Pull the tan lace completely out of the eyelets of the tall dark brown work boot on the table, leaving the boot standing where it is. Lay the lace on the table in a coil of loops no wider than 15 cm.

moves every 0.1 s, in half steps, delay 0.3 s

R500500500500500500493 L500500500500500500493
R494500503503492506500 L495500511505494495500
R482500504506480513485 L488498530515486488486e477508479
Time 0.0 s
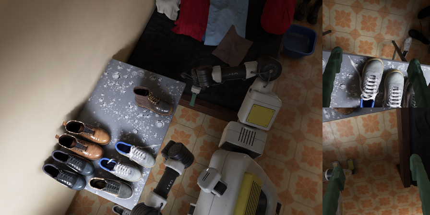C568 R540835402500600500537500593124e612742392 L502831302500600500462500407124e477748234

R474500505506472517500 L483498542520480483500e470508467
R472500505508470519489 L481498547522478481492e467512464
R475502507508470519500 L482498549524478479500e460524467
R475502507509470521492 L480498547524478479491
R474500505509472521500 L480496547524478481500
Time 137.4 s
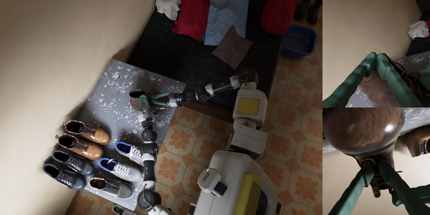C568 R471864409405529507490491401010e615813419 L458839406482496598569571515000e472840253

hold
hold
hold
hold
hold
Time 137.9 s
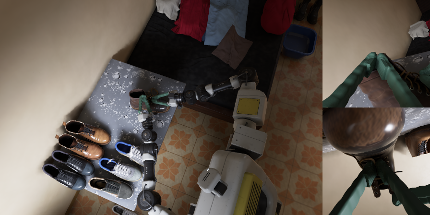C568 R471864409405529508490491401001e615813419 L458839406482496598569571515000e472840253

hold
hold
hold
R505498505486504502500
R511492509474508501500
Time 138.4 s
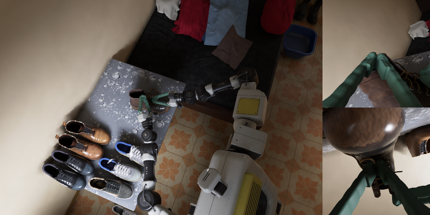C568 R471864409405529508490491401001e615813419 L458839406482496598569571515000e472840253

R513488510470510502500
R511488511470510504500
R512492513470510502500
R512494515470508502500
R515494520470508504500
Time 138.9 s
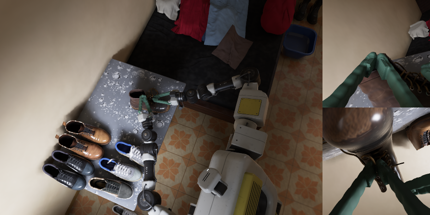C568 R474862410405529508484474405001e618812418 L458839406482496598569571515000e472840253

R518498528470510502500
R516500532470510502500
R516502532470508504500
R516504532472508503500
R514502531474508501500
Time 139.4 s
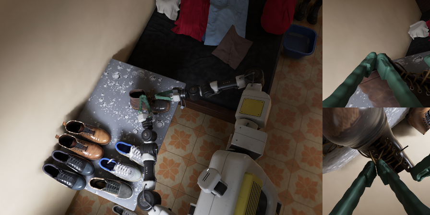C568 R478860415405529508477448418001e623812416 L458839406482496598569571515000e472840253

R508502519484506500500
hold
hold
hold
hold
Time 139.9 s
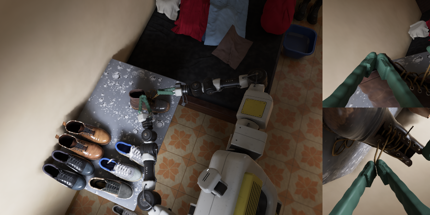C568 R481860421405529508474432432001e627811415 L458839406482496598569571515000e472840253

hold
hold
hold
hold
hold
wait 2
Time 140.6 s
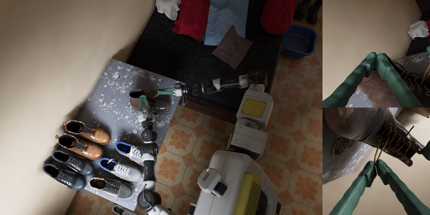C568 R481860421405529508474432431001e627811415 L458839406482496598569571515000e472840253

hold
hold
hold
hold
hold
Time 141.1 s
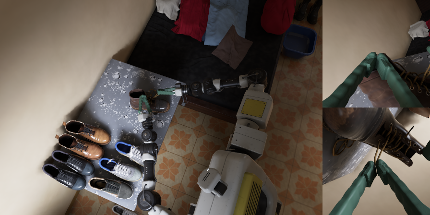C568 R481860421405529508474432431001e627811415 L458839406482496598569571515000e472840253

hold
hold
hold
hold
hold
